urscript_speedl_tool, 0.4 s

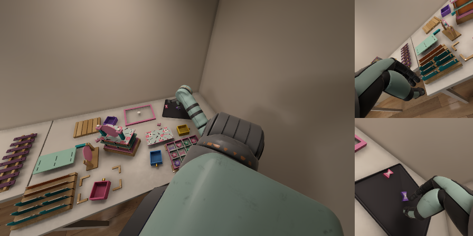R 37 555 604, 0 100 0, -6 0 100, 9, tips 13 24 104, 13 54 105, 5 37 62. L -466 442 -76, 0 100 0, 59 0 -80, 14, tips 13 -26 105, 17 -52 106, 3 -52 106. Base. Head -59 46. Camera 637, 4 75 66, 100 -5 0

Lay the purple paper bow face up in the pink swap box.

speedl(in_tool([-0.005, 0.108, 0.021, 0.01, 0.00, 0.70]), a=5) # right
rq_move(226) # right
set_thumb([0.000, 0.000, 0.000]) # right
set_index([0.000, 0.000, 0.000]) # right
set_middle([0.000, 0.000, 0.000]) # right
speedl(in_tool([0.000, 0.000, 0.000, 0.00, 0.00, 0.00]), a=5) # left
rq_move(210) # left
set_thumb([0.000, 0.000, 0.000]) # left
set_index([0.000, 0.000, 0.000]) # left
set_middle([0.000, 0.000, 0.000]) # left
set_base([0.000, 0.000, 0.000])
set_head([0.00, 0.00])
